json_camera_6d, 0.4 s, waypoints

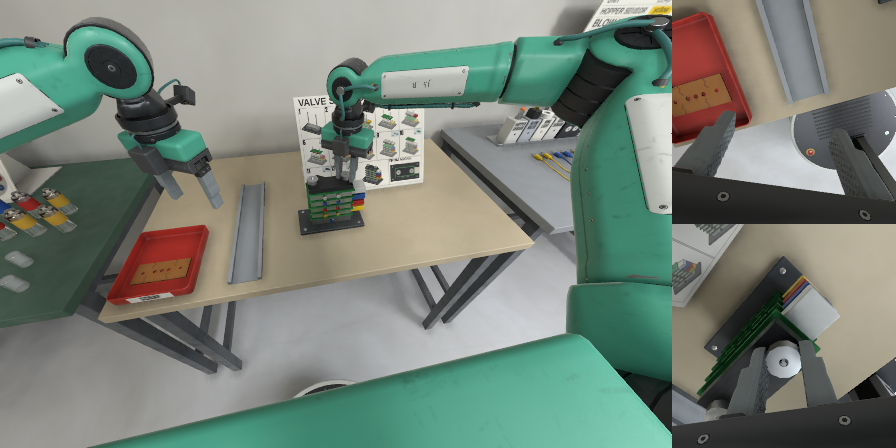R 25 -127 583, 0 68 73, 90 32 -29, 26. L -261 -52 418, -1 68 73, 96 21 -19, 80. Base. Camera 499, 0 -68 -73
{"right": {"position": [0.025, -0.127, 0.583], "rotation": [0.431, -0.661, 0.614, 0.902, 0.317, -0.292], "gripper": 0.026}, "left": {"position": [-0.261, -0.052, 0.418], "rotation": [0.281, -0.703, 0.653, 0.960, 0.210, -0.188], "gripper": 0.080}, "base": [0.000, 0.000, 0.000]}

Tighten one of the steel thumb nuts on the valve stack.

{"right": {"position": [0.025, -0.127, 0.583], "rotation": [0.985, -0.123, 0.117, 0.170, 0.722, -0.671], "gripper": 0.000}, "left": {"position": [-0.261, -0.051, 0.418], "rotation": [0.281, -0.703, 0.653, 0.960, 0.210, -0.187], "gripper": 0.080}, "base": [0.000, 0.000, 0.000]}
